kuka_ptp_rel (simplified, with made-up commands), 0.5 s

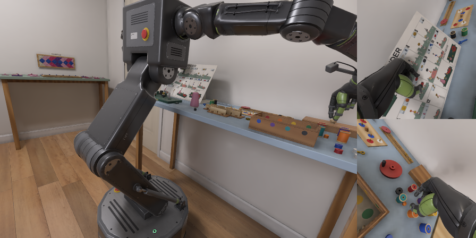R joints 28 87 -44 55 133 -57 -69, 384 -662 891, 0 1 -100, 94 33 0, 11, tips 15 28 124, 16 65 125, 7 43 73, -10 40 65, -21 39 59. L joints 56 63 -44 108 81 -71 -2, 484 261 995, 1 0 -100, -77 64 0, 13, tips 15 -27 124, 15 -67 125, 6 -44 74, -10 -41 66, -21 -40 60. Torso joints 422. Base. Camera -481 -636 1005, 71 64 -28, 69 -72 9

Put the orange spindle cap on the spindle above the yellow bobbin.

R: PTP_REL {A1 -3.17, A2 -4.79, A3 -0.40, A4 -4.26, A5 2.62, A6 3.27, A7 -5.77}
R: GRIP(6.4)
R: SET_thumb({thumb_x 0.1, thumb_y 7.3, thumb_z -1.4})
R: SET_index({index_x 0.3, index_y -5.6, index_z -0.7})
R: SET_middle({middle_x -0.1, middle_y -0.1, middle_z -2.3})
R: SET_ring({ring_x 0.1, ring_y 0.6, ring_z -2.1})
R: SET_little({little_x 0.5, little_y 0.9, little_z -1.4})
L: PTP_REL {A1 -0.07, A2 0.11, A3 0.05, A4 0.06, A5 0.07, A6 0.07, A7 -0.04}
L: GRIP(12.5)
